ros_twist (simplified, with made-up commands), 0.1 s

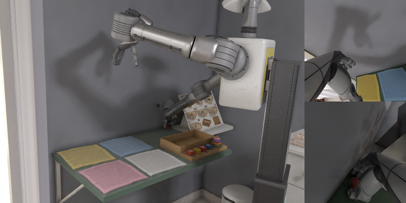R 700 -616 19, 31 -6 -95, -18 -98 0, 40, tips 14 23 134, 26 79 136, 8 78 135, -11 43 71. L 675 -16 528, 0 0 -100, -100 0 0, 104, tips 9 10 133, 25 -112 135, 6 -113 135, -11 -113 131. Base. Camera -195 1266 669, 47 -86 -22, -87 -49 4

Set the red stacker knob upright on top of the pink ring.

right_twist: {linear: {x: 0.000, y: 0.000, z: 0.000}, angular: {x: 0.00, y: 0.00, z: 0.00}}
right_gripper: {position: 0.036}
right_thumb: {thumb_x: 0.007, thumb_y: 0.026, thumb_z: 0.000}
right_index: {index_x: 0.000, index_y: -0.031, index_z: -0.005}
right_middle: {middle_x: 0.000, middle_y: -0.020, middle_z: 0.000}
right_ring: {ring_x: 0.000, ring_y: 0.000, ring_z: 0.000}
left_twist: {linear: {x: 0.000, y: 0.000, z: 0.000}, angular: {x: 0.00, y: 0.00, z: 0.00}}
left_gripper: {position: 0.104}
left_thumb: {thumb_x: 0.000, thumb_y: 0.000, thumb_z: 0.000}
left_index: {index_x: 0.000, index_y: 0.000, index_z: 0.000}
left_middle: {middle_x: 0.000, middle_y: 0.000, middle_z: 0.000}
left_ring: {ring_x: 0.000, ring_y: 0.000, ring_z: 0.000}
cmd_vel: {linear: {x: 0.000, y: 0.000}, angular: {z: 0.00}}
